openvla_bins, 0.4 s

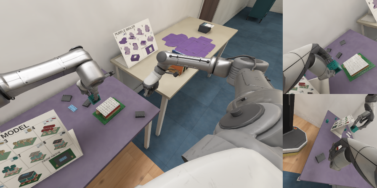R 55 3 813, 0 66 75, -84 41 -36, 0, tips 25 66 94, 24 59 110, 6 44 69, -10 40 64. L -244 9 676, 0 67 74, 75 50 -44, 26, tips 15 -29 134, 25 -72 135, 7 -71 136, -11 -47 60. Base. Camera 778, 0 -66 -75

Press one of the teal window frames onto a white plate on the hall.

128 128 128 128 128 128 0 128 128 128 128 128 128 128 128 128 128 128 128 141 141 178 128 126 126 29 128 128 128 128 128 128 128 128 128 128 128 128 128 128 128
